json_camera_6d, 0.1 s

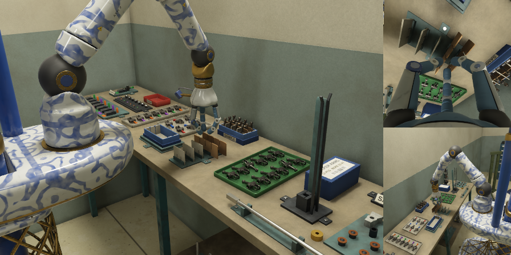R 43 6 1203, 4 93 36, 80 -24 54, 19, tips 0 -18 146, 15 9 147, -15 9 147. Base. Camera 539, -4 -93 -37
{"arm": {"position": [0.043, 0.006, 1.203], "rotation": [-0.595, -0.273, 0.756, 0.803, -0.244, 0.543], "gripper": 0.019, "thumb": [0.000, -0.018, 0.146], "index": [0.015, 0.009, 0.147], "middle": [-0.015, 0.009, 0.147]}, "base": [0.000, 0.000, 0.000]}

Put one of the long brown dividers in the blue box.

{"arm": {"position": [0.047, 0.022, 1.208], "rotation": [-0.579, -0.277, 0.767, 0.814, -0.239, 0.529], "gripper": 0.019, "thumb": [0.000, -0.018, 0.147], "index": [0.015, 0.009, 0.147], "middle": [-0.015, 0.008, 0.147]}, "base": [0.000, 0.000, 0.000]}
